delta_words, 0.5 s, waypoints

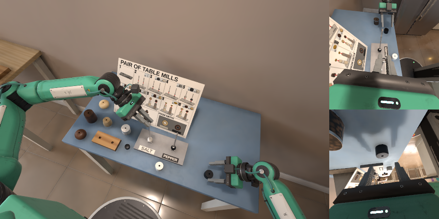R 234 740 163, -69 70 15, -21 0 -98, 60. L -40 593 320, 68 64 -36, -48 0 -88, 12. Base. Camera 806, 4 84 54, 100 -4 0

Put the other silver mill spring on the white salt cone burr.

R right 0 L down 89 near 1 tipaway 0 close 12 B500500500
